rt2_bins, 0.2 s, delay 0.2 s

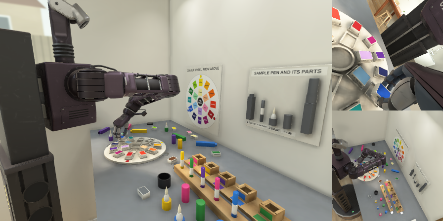R 290 40 50, -2 19 -98, -99 -10 0, 19, tips 12 21 104, 20 53 106, 5 54 105, -8 35 47, -18 35 43. Base. Camera -186 -688 349, 74 64 -19, 65 -76 -1

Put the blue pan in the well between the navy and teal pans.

0 127 128 124 126 129 125 241 128 128 128 128 128 128 128 128 128 128 128 128 128 128 128 128 128 128
